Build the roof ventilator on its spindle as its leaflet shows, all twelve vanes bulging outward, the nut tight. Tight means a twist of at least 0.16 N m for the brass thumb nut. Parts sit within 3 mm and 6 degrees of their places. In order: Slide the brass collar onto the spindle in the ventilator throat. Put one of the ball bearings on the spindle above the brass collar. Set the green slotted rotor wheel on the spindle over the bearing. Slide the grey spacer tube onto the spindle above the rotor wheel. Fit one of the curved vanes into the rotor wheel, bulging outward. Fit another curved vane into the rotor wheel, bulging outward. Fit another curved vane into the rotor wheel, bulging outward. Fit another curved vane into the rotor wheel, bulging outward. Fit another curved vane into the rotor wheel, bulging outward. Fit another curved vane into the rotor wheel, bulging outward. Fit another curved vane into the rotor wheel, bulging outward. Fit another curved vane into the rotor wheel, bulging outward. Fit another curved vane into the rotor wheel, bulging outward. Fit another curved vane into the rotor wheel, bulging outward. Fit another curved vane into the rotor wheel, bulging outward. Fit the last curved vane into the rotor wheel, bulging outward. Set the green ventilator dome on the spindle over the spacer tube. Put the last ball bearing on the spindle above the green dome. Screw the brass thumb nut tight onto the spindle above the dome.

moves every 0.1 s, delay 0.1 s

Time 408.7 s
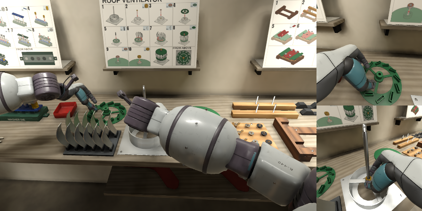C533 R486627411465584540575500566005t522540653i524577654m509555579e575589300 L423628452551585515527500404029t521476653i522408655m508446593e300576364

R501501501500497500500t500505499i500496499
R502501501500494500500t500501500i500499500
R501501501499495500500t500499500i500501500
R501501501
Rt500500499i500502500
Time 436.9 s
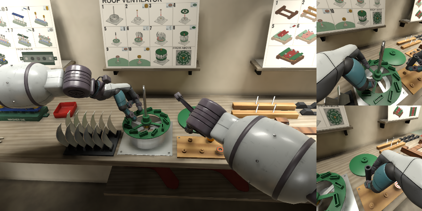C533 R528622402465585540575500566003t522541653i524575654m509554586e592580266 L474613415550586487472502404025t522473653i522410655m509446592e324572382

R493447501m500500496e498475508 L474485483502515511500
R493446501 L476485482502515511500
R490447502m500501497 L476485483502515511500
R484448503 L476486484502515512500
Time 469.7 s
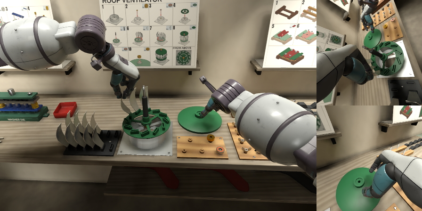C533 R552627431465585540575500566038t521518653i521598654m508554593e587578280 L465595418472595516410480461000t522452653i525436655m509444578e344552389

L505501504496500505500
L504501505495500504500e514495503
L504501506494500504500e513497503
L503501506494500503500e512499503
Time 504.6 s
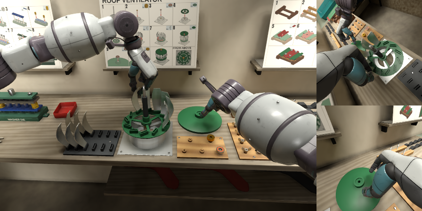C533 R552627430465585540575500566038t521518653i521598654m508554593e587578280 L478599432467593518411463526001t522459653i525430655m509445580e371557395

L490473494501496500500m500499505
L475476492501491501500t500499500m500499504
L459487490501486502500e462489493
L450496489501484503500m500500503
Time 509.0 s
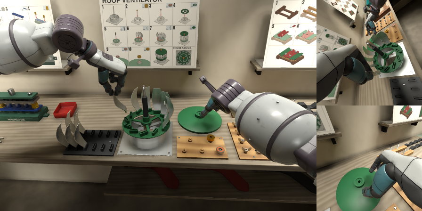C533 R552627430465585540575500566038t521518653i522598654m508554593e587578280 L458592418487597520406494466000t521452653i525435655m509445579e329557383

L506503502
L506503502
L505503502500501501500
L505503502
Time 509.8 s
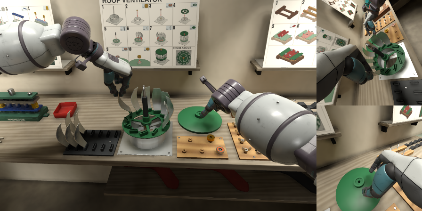C533 R552627431465585540575500566038t521518653i522598654m508554593e587578280 L462595420486597520406493467000t521452653i525435655m509445579e333557385

L505502499499500504500
L508500499500500506500
L508499500500500507500
L507499500499500507500
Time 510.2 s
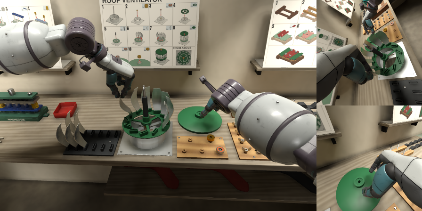C533 R552627431465585540575500566038t521518653i522598654m508554593e587578280 L463596419481596519406488467000t521452653i525435655m509445579e337556387

L507499500499500506500
L507499500499500506500t502490497m500499499
L507499499499501507500
L507499500499501507500
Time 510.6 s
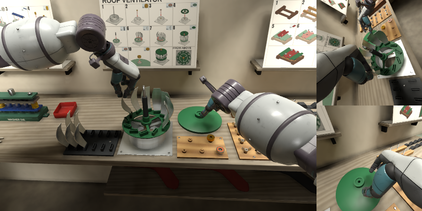C533 R552627431465585540575500566038t521518653i522598654m508554593e587578280 L466595419473595518408479467000t521452653i525435655m509445579e344554389

L507500502498500505500
L506501505495500504500e514494503
L504502506494500504500
L503501506494500503500
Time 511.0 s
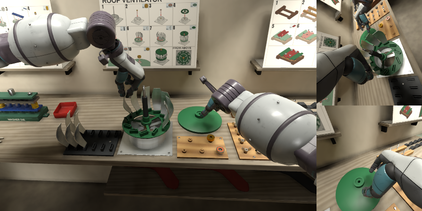C533 R552627430465585540575500566038t521518653i521598654m508554593e587578280 L468595420465593514410471469000t522452653i525435655m509444579e351551391

L502503506494500502500
L502502507494500502500
L502502506495500502500
L501503506496500501500
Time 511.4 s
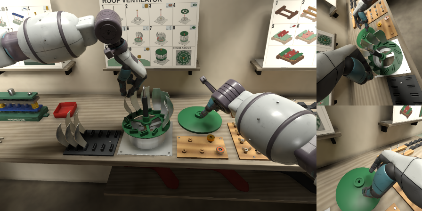C533 R552627430465585540575500566038t521518653i522598654m508554593e587577280 L469596422462592506411465472000t522452653i525435655m509444579e356551392

L500504506496500501500
L500504505496500501500
hold
hold
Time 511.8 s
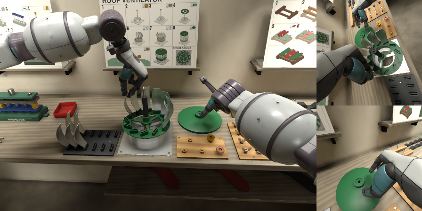C533 R552627430465585540575500566038t521518653i521598654m508554593e587577280 L469598424460592500411461474000t522452653i525435655m509444579e358552393

hold
hold
hold
L504501504500507500500
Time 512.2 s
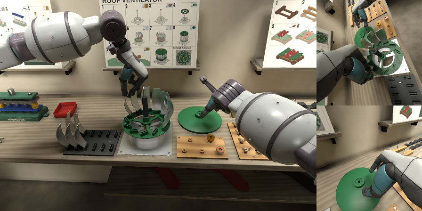C533 R552627430465585540575500566038t521518653i521598654m508554593e587577280 L469598424460592500411461475000t522452653i525435655m509444579e359553393

L507501507500515500500
L509502509500518500500
L509502509500518500500e510502502
L509502507500518500500
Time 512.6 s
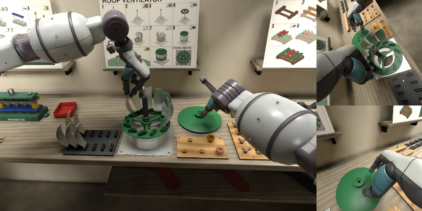C533 R552627430465585540575500566038t521518653i522598654m508554593e587577280 L471598427461592507408461489000t522452653i525435655m509444579e362554394

L509501507500518500500
L510500506500518500500
L510501506500517500500
L507501503500511500500
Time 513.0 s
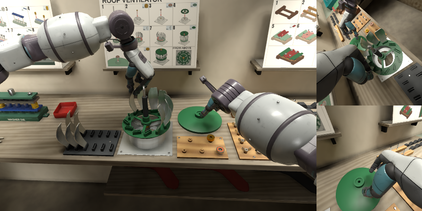C533 R552627430465585540575500566038t521518653i522598654m508554593e587578280 L475598430464592516409461514000t522452653i525435655m509444579e367555395

hold
hold
hold
L502500501500503500500t502495499i501505499
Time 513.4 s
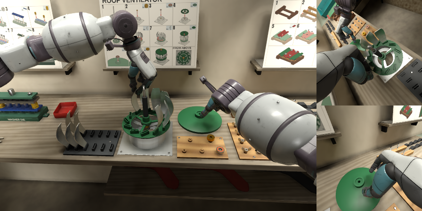C533 R552627430465585540575500566038t521518653i521598654m508554593e587578280 L477598431465592520410461522000t522452653i525435655m509444579e369556395

L504500502500505500500t500501500i500501500
L503500501500504500500i500499500
hold
Lt500500499i500498500
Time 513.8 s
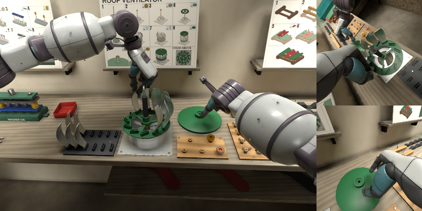C533 R552627430465585540575500566038t521518653i521598654m508554593e587578280 L478598431466592521412462527000t521454653i525435655m509444579e370557395

Li499495500
Lt500503499i498490500m500500501
L501498500t500508500i497482499m500501506
L503488498i498484498m500500507e503490499
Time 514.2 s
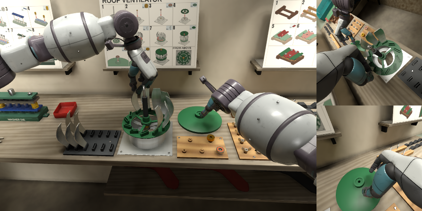C533 R552627430465585540575500566038t521518653i522598654m508554593e587578280 L478598431467592521412462527000t521456653i525434656m509444579e370557395

L503477496t500504501i499493500m500503506
L492472493501496501500t500499500i500501501m500502505
L477478492501490501500m500500506
L461487492500486501500m500499506
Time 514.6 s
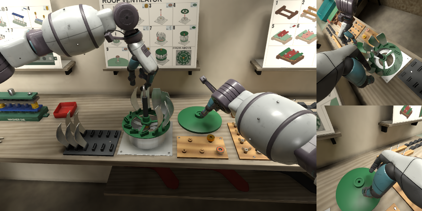C533 R552627430465585540575500566038t521518653i522598654m508554593e587577280 L478591430466591521411461525008t521462653i523420655m509447587e370552394

L451496490500484502500m500500503e454495491
L449505486500484502500m500500502
L452508481500485502500
L458514474500487501500
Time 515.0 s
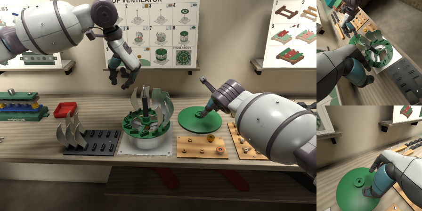C533 R552627431465585540575500566038t521518653i522598654m508554593e587578280 L459588425460590514409459505006t521461653i523423655m509446592e353550391

L463520469500489501500e457507486
L466523465500491501500e462508486
L468523464499492501500e463509485
L469525464499493501500e464509484
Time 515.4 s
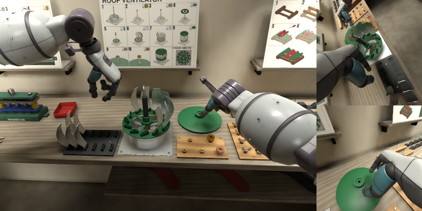C533 R552627431465585540575500566038t521518653i522598654m508554593e587577280 L443595413457590509410458490006t521461653i523423655m509446593e334553385

L469525466499493501500
L473526473499494501500
L478528481499496501500
L484527491
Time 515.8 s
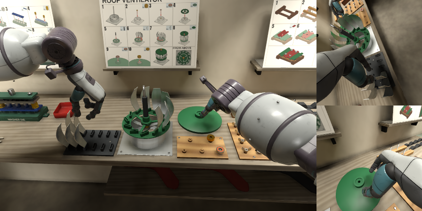C533 R552627430465585540575500566038t521518653i521598654m508554593e587577280 L430606399455589504412457481006t521461653i523423655m509446593e320558379

L490522498
L495513501
hold
hold
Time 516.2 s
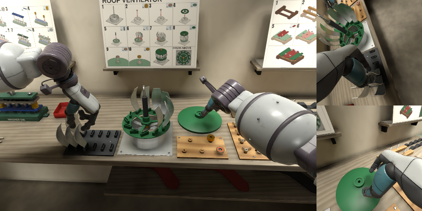C533 R552627431465585540575500566038t521518653i522598654m508554593e587577280 L426615397455589503412456480006t521461653i523423655m509446593e315562376

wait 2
L500500500t500499500i500502500
Lt500496500i500505500
hold
Lt500496500i501505500
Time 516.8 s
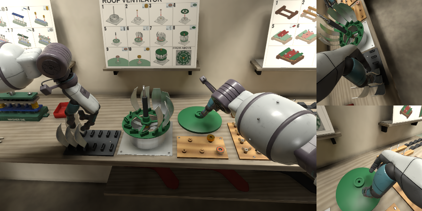C533 R552627431465585540575500566038t521518653i522598654m508554593e587577280 L426615397455589503412456480004t521459653i524425655m509446593e315562376

Lt500496500i501505500
Li501505500
Lt500496500i500505500
Lt500496500i500505500
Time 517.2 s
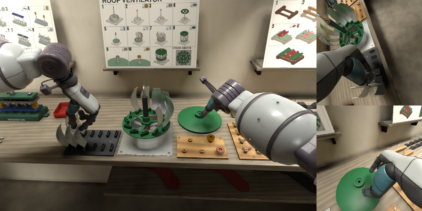C533 R552627430465585540575500566038t521518653i522598654m508554593e587577280 L426615397455589503412456480000t521455653i525431655m509446593e315562376

L500498500t500496500
L501487500t500499499
Re500500501 L502472500t500495498i501507498m500500498e503487501
L506458501501499499500t501491497i502511496m500501496e506482502
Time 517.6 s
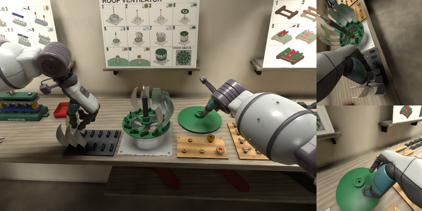C533 R552627431465585540575500566038t521518653i521598654m508554593e587577280 L426613397455589503412456480000t521453653i525433656m509446593e315562376

L511451504502499498500t501490497e511479504
L521459515503498493500t502489497i502510497m500500496
L529472527505497488500t501490497m500500496
L533485535507496485500m500500496
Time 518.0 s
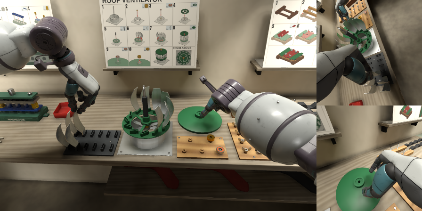C533 R552626430465585540575500566038t521518653i522598654m508554593e587577280 L431595399459591505411461478000t521452653i525435655m509447588e319554378

L535491536509496484500m500500496e507504505
L536496534509496484500e506506505
L537498528509497485500m500500496e508507506
L534503517508498490500e514504508
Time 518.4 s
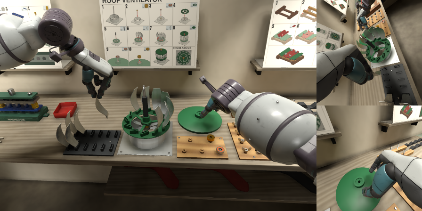C533 R552627431465585540575500566038t521518653i522598654m508554593e587577280 L446591414479597512406483470000t521452653i526436655m509446583e323556380

L528507507506498495500
L516506501504499498500t502490497m500499498
L506504500
L500501500
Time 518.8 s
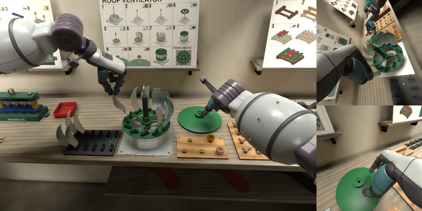C533 R552627431465585540575500566038t521518653i521598654m508554593e587577280 L458592418486597519406494466000t521452653i526436655m509446580e329557383

Lm500499499
hold
L503501500
L505502501
